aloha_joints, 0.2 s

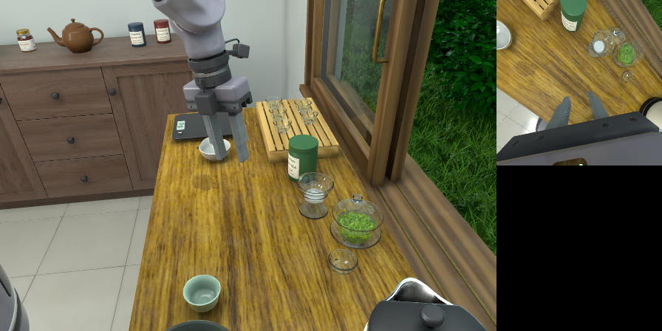R joints 15 47 85 -24 50 -32, 560 -177 192, 5 -15 -99, 19 -97 15, 40. Torso joints 181. Camera 111 -611 574, 63 55 -55, 64 -77 -5
[0.262, 0.827, 1.492, -0.419, 0.864, -0.552, 0.36, 0.181]

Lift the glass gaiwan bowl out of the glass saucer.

[0.305, 0.905, 1.381, -0.499, 0.835, -0.608, 0.27, 0.181]
